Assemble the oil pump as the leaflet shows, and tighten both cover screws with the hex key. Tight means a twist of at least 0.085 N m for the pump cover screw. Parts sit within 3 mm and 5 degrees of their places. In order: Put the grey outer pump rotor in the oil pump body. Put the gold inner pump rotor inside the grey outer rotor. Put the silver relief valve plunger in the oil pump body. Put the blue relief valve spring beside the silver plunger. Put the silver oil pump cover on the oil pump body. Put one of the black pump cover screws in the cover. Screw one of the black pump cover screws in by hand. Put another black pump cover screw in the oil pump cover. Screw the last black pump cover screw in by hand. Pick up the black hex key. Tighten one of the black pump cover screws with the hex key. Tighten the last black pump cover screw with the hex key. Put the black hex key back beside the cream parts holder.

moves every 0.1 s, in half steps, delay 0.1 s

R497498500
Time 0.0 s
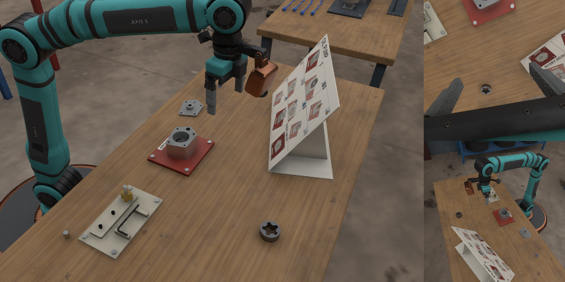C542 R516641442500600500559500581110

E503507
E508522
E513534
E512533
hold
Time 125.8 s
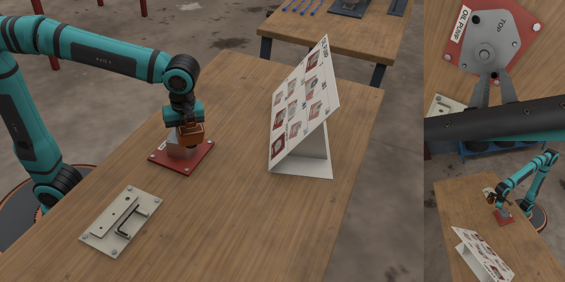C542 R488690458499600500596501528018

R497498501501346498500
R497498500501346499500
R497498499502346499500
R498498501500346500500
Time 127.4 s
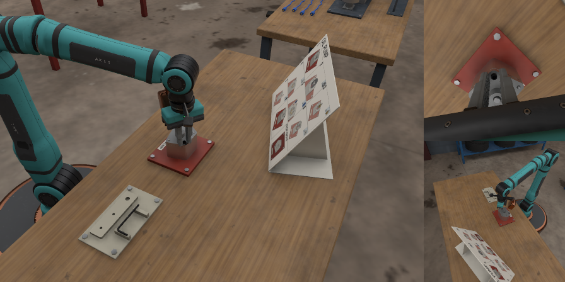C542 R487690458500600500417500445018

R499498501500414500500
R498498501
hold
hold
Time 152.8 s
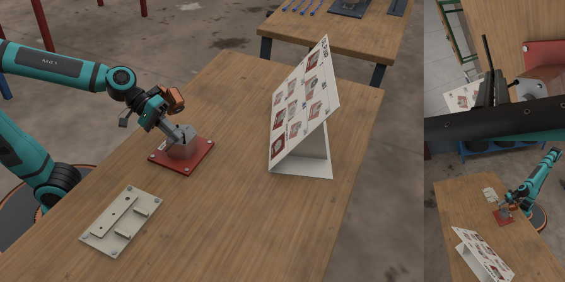C542 R485681452573548452458588524005

R498506501
R498506501
hold
hold
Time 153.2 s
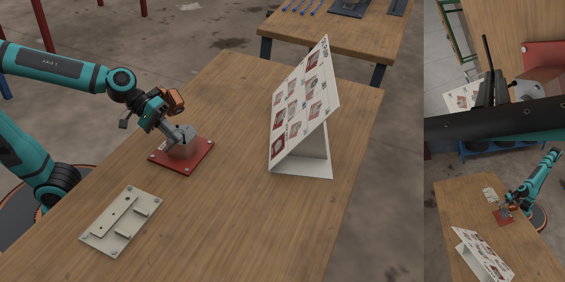C542 R485682452573548452458588523005

hold
hold
R497500502498512501500
R495502503498522501500
R493502504498534501500
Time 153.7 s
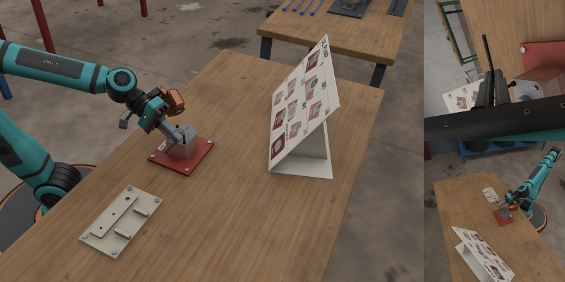C542 R485683452572548450459588524005

R491500505498540501500
R490500507501544502500
R490500507501546502500
R491500508501546502500
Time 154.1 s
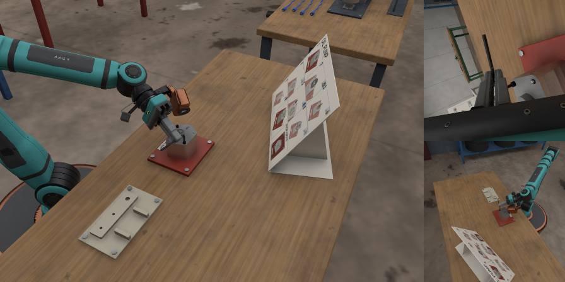C542 R484683452560547435465588532005

R490500510500546500500
R490500510500546500500
R491500511500546500500
R492500511500546500500
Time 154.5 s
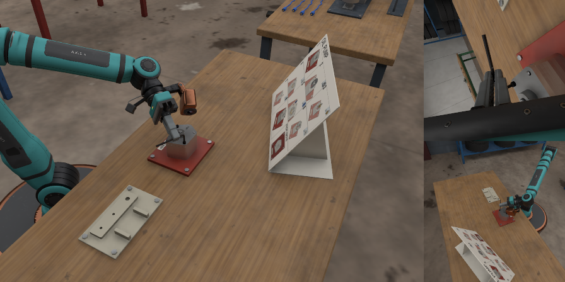C542 R482683453544547424472588538005

R492500512503546499500
R494500510503546499500
R495500511503546499500
R496500511500544500500
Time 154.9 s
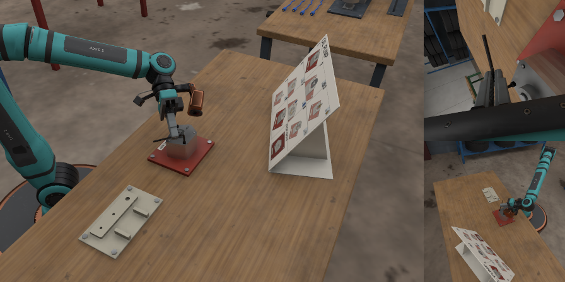C542 R481683455521547415484588545005

R496500511500542500500
R497500510501538498500
R498500510502534498500
R499500508502530498500
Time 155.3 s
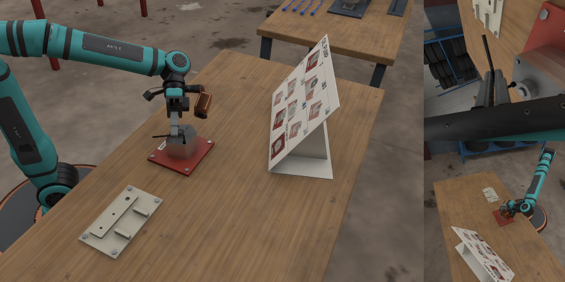C542 R481683456504547412493588547005

R499500508502528498500
R497500508500526498500
R498500508500526498500
R498500508500524500500
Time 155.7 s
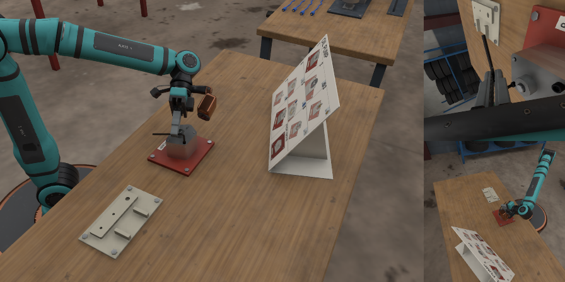C542 R480683457489547413501588547005

R500500508502524500500
hold
hold
R500500504502504498500
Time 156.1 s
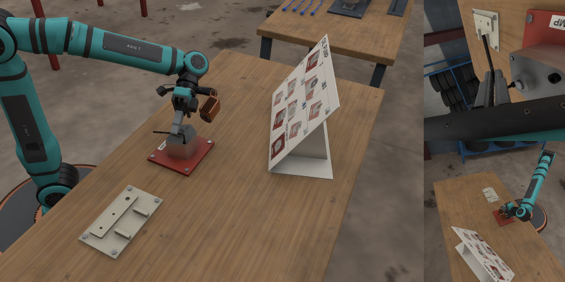C542 R480683458478547414506588547005

hold
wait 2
R500500500502494500500
R500498498502488500500
R499488496502486500500
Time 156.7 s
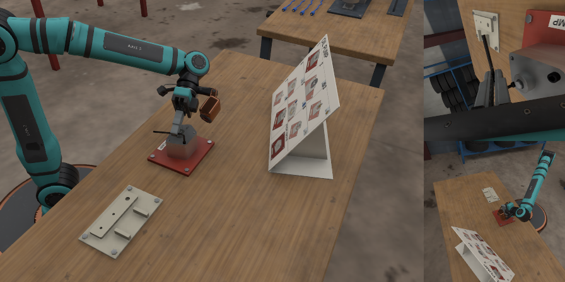C542 R480683458478547415507588547005

R497478494504490500500
R491470487510504497500
R480470475518518495500
R469484460529536492500
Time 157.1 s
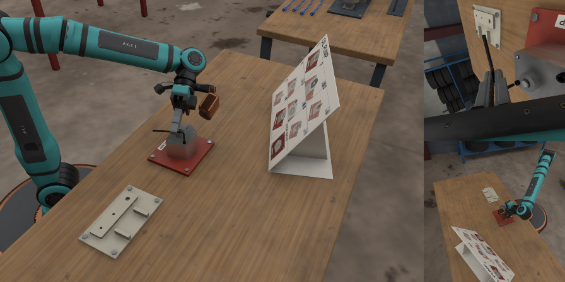C542 R480680457482550415505587550005

R462496448537548490500
R456512443544556484500
R454518439545560481500
R454522439545562477500
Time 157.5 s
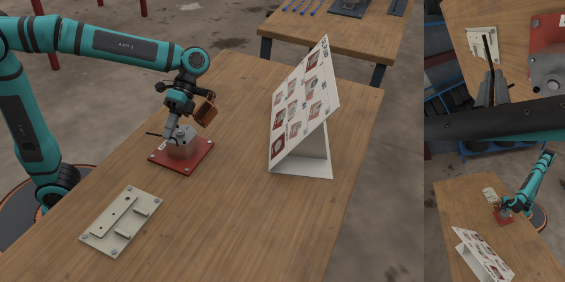C542 R474680449466566433524575562005

R456524438545564472500
R461524439542564468500
R462524439539564465500
R466522438535564460500
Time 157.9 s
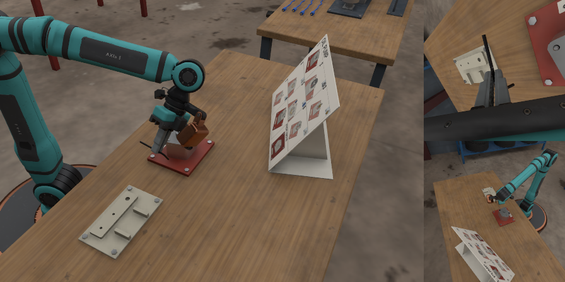C542 R468684440459584465555553564005

R467522435531564460500
R469520435527564457500
R470520433523564455500
R472520434520564451500
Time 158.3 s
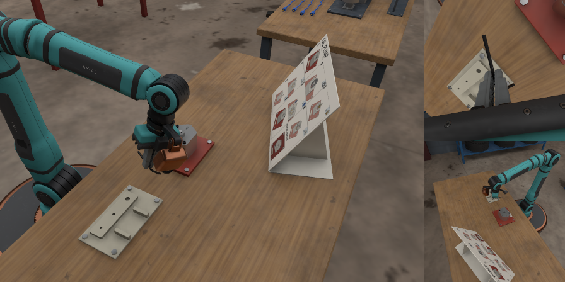C542 R464688431470595490581531550005

R472518430516564450500
R474518430512564449500
R476516426507564448500
R477516424502564447500
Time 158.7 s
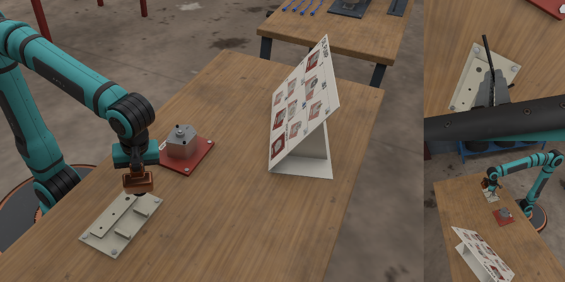C542 R459691420495600507598503520005

R474514423498564449500
R476516421495564450500
R475516423491560452500
R477520429489556457500
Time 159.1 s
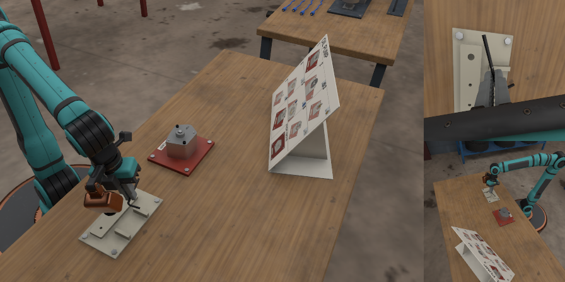C542 R456694407528596504594473481005

R478526435487550462500
R483538453489538474500
R488546470491524484500
R494546487
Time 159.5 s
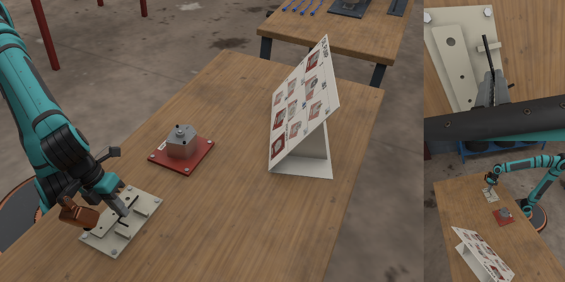C542 R453698397545589491581455462005

R497538495
R497524499
R498510501499500498500
hold
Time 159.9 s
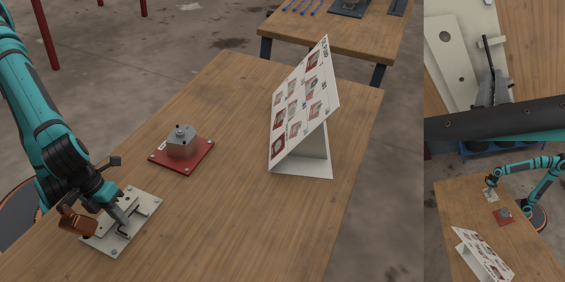C542 R452705395547587487578452459005

hold
hold
R499500503500500500511
hold
